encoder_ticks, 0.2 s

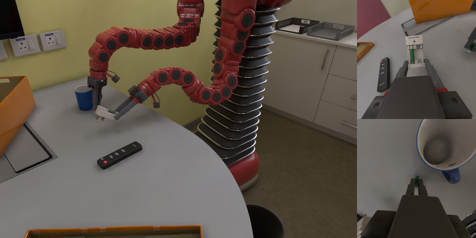R joints -49 28 23 5 2 -31 60, 730 -17 787, 21 -1 -98, -80 -57 -16, 9. L joints -7 5 11 32 8 -27 3, 706 149 820, 88 2 -47, -11 -96 -24, 43. Torso joints 530. Camera 1009 1027 1344, -48 -71 -52, -83 56 0
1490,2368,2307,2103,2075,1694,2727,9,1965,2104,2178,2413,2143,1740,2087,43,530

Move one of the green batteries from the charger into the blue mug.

1435,2374,2342,2131,2063,1661,2613,0,1965,2103,2179,2413,2142,1742,2088,33,532
